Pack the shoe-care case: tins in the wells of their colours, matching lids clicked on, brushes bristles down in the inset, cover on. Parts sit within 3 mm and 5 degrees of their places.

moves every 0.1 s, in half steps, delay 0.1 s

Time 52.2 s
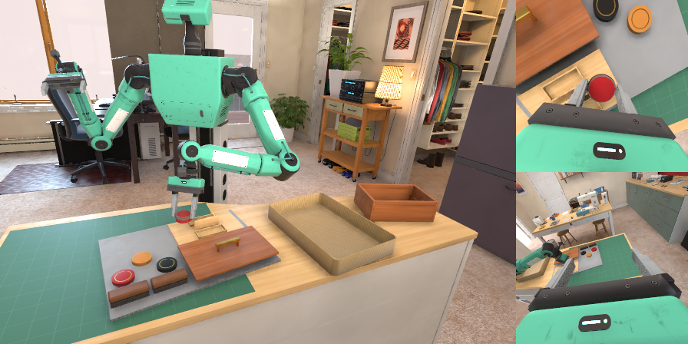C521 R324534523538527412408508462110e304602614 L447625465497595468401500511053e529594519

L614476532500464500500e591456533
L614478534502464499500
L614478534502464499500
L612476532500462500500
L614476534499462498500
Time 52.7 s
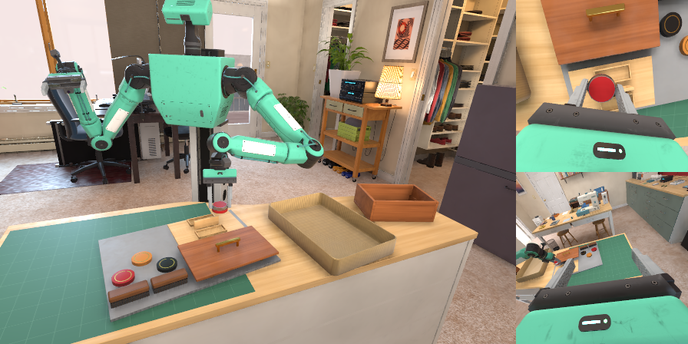C521 R324534523538527412408508462110e304602614 L477619474507595468402500478053e553583530

L613476534500464500500
L613478534500464500500
L613478534502462499500
L613478534502462499500
L611476535500464500500
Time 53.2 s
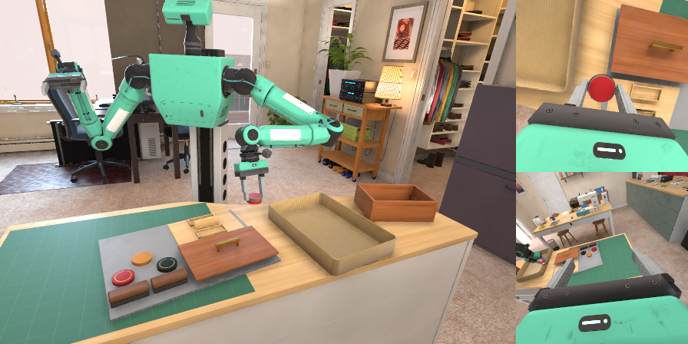C521 R324533523538527412408508462110e304602614 L506613483517595472415500447053e573565545

L609478536500466500500
L602478534502466499500
L597478531502468499500e504286499
L599478532500468500500e483306506
L608478534500466500500e472332516
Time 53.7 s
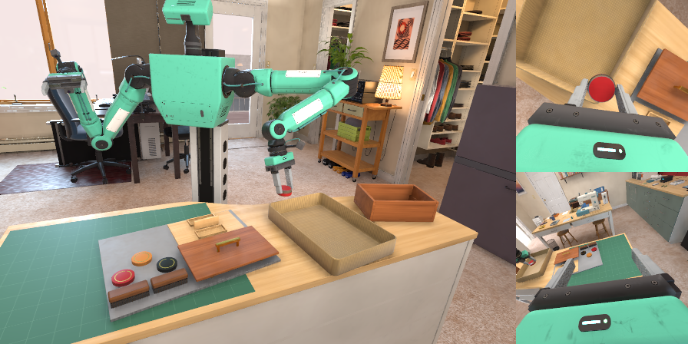C521 R324534523538527412408508462110e304602614 L533608491525594479435500424053e584517551

L611484537500466500500
L613490536500468500500
L613496536500472500500
L611502537502474499500
L611508537501476497500
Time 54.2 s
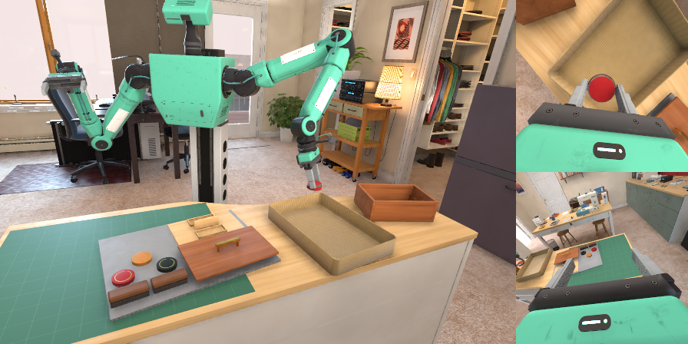C521 R324533523538527412408508462110e304602613 L561605500530594486458500409053e578484558

L611512535499478498500e488474508
L611514535500478500500e491480503
L609514536500478500500e494490502
L609512536499478498500e500500500
L609512536499478498500e501504497
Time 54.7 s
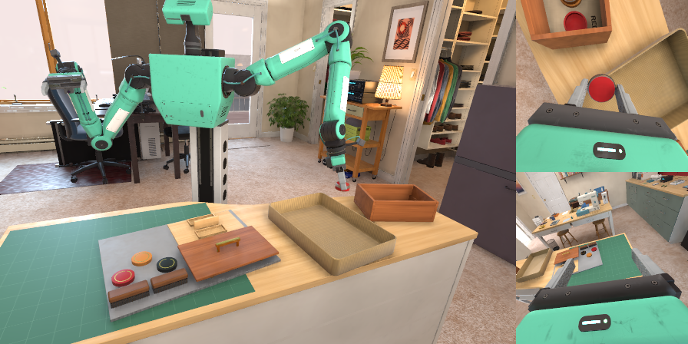C521 R325534523538527412408508462110e304602613 L590609509532594492478500402053e575477560

L611512535500478500500
L609514536500478500500
L604512533500480500500
L595510532499482498500
L576506525499486498500
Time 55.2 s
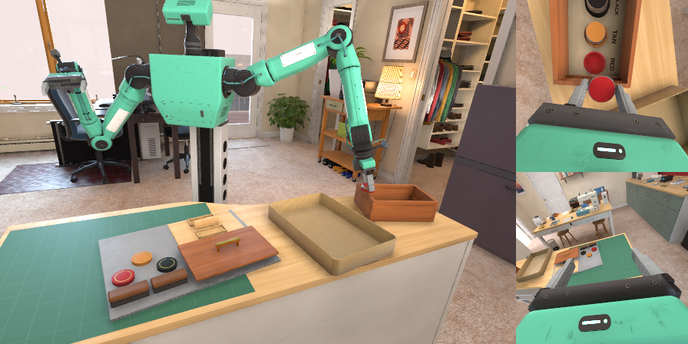C521 R325533523538527412408507462110e304602613 L618612518533595498497499400053e576480560

L550504517502490499500
L525500511502494499500
L508498506
L501496502
hold
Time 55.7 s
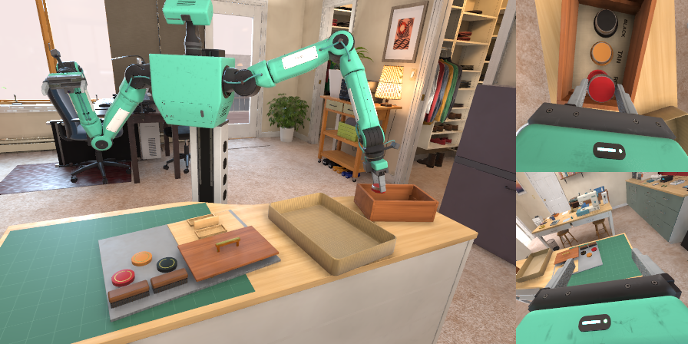C521 R325533523538527412408507462110e304602613 L628613521533594501504500400053e579484561

hold
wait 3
L495496504
hold
hold
hold
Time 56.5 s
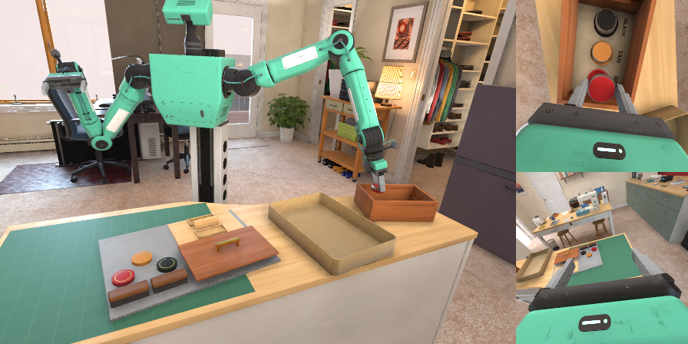C521 R325533523538527412408507462110e304602613 L627613521533594501503500400053e579484561

L500512506
L502534512499498498500
L501562510
L500580506
L499574503
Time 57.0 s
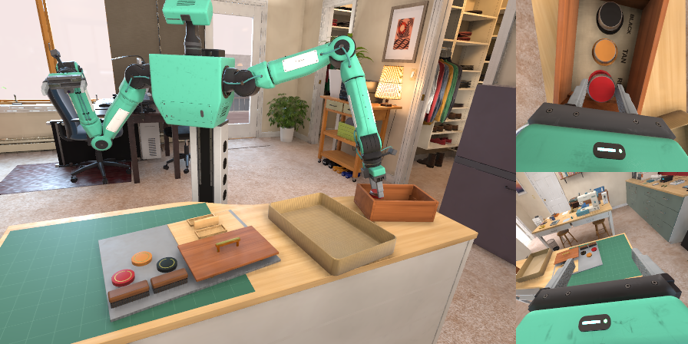C521 R324533523538527412408508462110e304602613 L628623522534594501504500400053e580489559

L499554503
L498532501
L498520501
L498512501
L497508503500500500510
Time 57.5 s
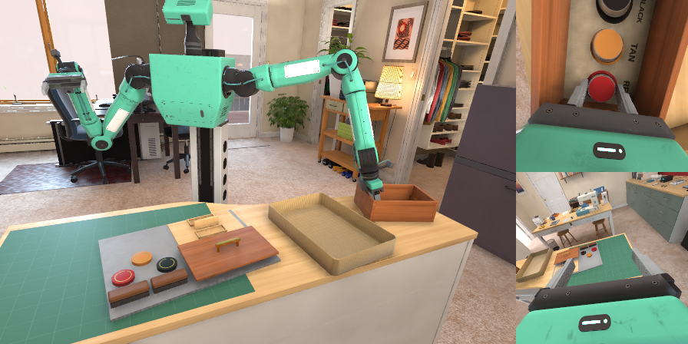C521 R325533523538527412408507462110e304602613 L628634522534594501504500400053e583500556

L497506503498500501508
hold
hold
hold
hold
L498478501
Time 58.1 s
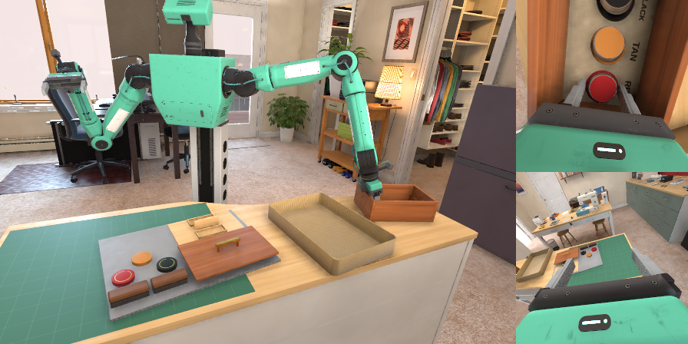C521 R325533523538527412408507462110e304602613 L628635523534594501504499400061e583501556

L498456501
L498424501
L494402500500502500500
L473396490500508500500
L449410479500516500512e472424522
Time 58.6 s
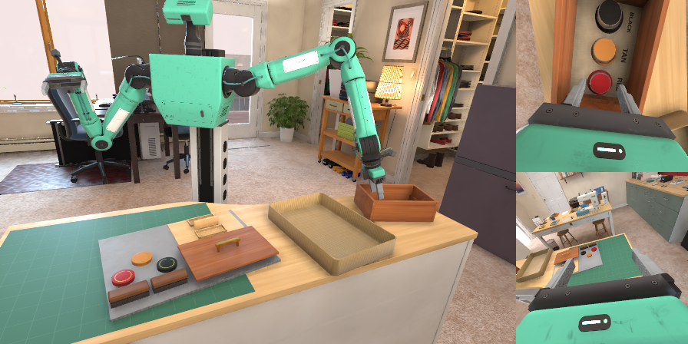C521 R325533523538527412408507462110e304602613 L627619522534594500503499400061e580490558

L423440464500526500500
L406472458500532500500
L394496453500534500500
L393504451498534501500
L391506452498534501500
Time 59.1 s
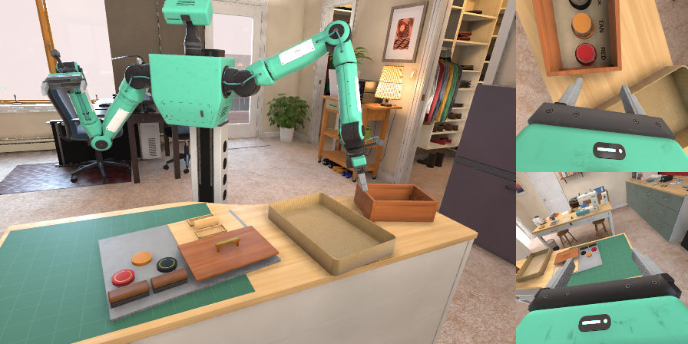C521 R324534523538527412408508462110e304602613 L605609511534594492478500402073e574477559

L393506451497536499500
L393506451497536499500
L393506451498534501500
L396506452500534500500e516538484
L393506451500536500500e516546478
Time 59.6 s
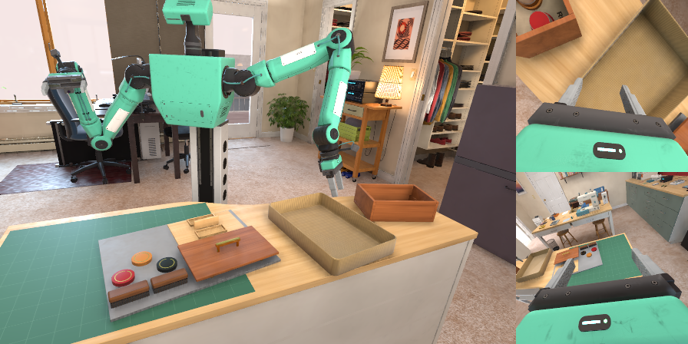C521 R325533523538527412408507462110e304602613 L580611499531593482452499412073e577483559

L392506454497536499500e516556478
L392506454497534499500
L394504453498534501500
L394504453498534501500
L393506451498536501500
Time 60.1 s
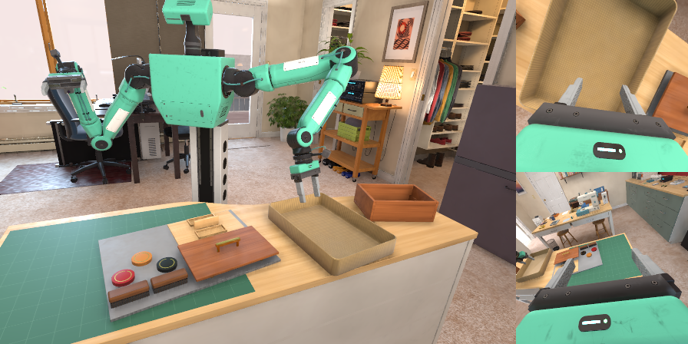C521 R324533523538527412408508462110e304602613 L550613485523593472425499434073e582499554

L391506452497536499500
L391504452497534499500
L391504452497534499500
L393504451498534501500
L391506452498536501500
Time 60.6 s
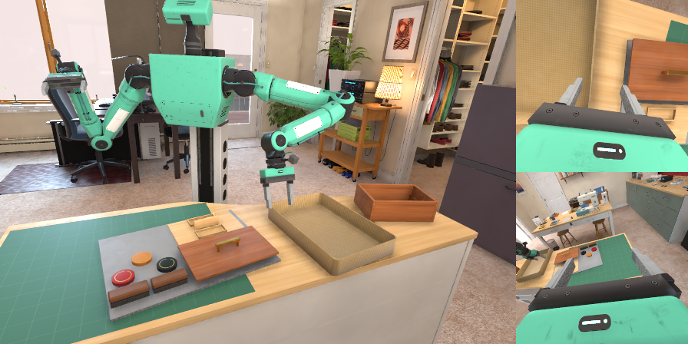C521 R325533523538527412408507462110e304602613 L522616472514593466408500461073e583539551

L389506452497534499500
L390508454497534499500
L390508454497532499500
L392510454497530499500
L394512455498526501500
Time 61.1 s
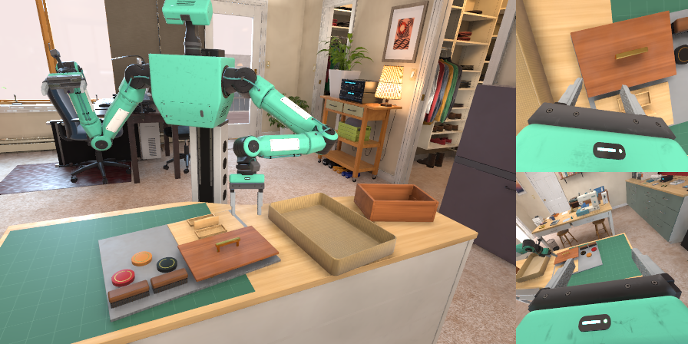C521 R324533523538527412408508462110e304602613 L494618459504593462401500489073e567571538

L394514455498524501500
L394516455498522501500
L393516456500522500500
L395516457500520500500
L395516457498520501500
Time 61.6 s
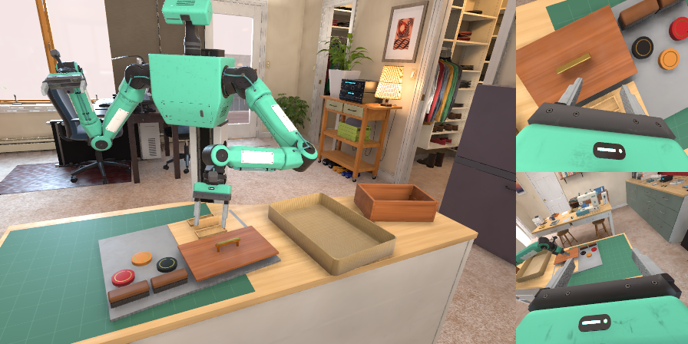C521 R324534523538527412408508462110e304602614 L466623446496593462401500511073e545584522

L395518457498520501500
L397516456497520499500
L394516455497522499500
L397516456498522501500
L405516460498520501500
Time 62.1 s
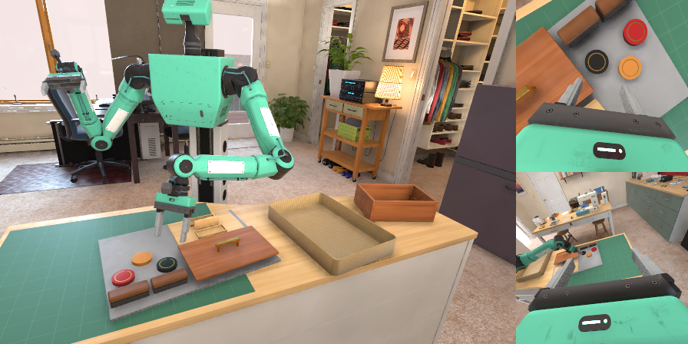C521 R324534523538527412408508462110e304602614 L439628434490592463404501529073e522588509

L415514465498516501500
L439510474500512500500
L463504483501508502500
L485502494
hold
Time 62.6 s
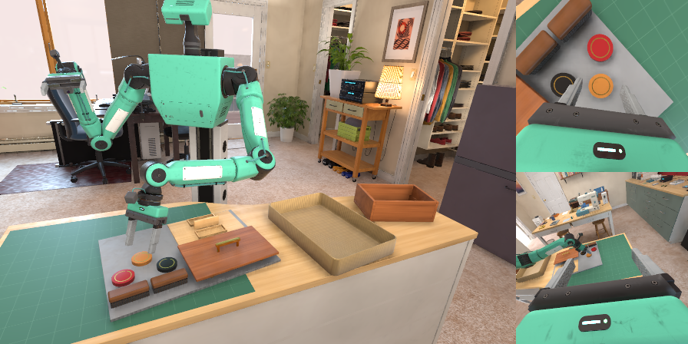C521 R324534523538527412408508462110e304602614 L422631427486592465408501540073e504587501

L503498501
hold
hold
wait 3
L507500502
hold
